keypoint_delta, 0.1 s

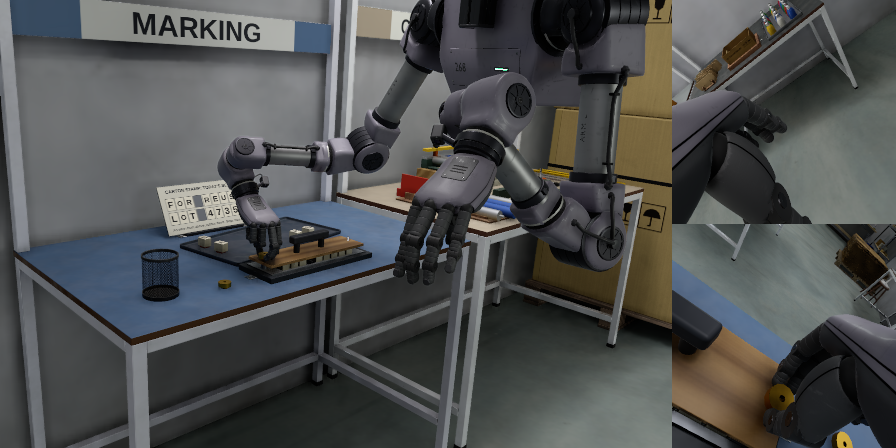R -144 448 1380, 0 100 0, 68 0 -73, 22, tips 15 28 124, 22 64 125, 5 65 125, -11 40 65, -27 38 59. L 136 240 744, 0 100 0, 65 1 76, 96, tips 15 12 123, 26 -105 124, 5 -106 125, -16 -106 122, -40 -102 103. Base. Camera 501, 1 26 97, 100 -5 0

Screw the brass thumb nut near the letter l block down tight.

R501500500516500495482500509t501517495i499492498m500493497r500500498l500500497 L500500500t500500500m500500500 B500500500
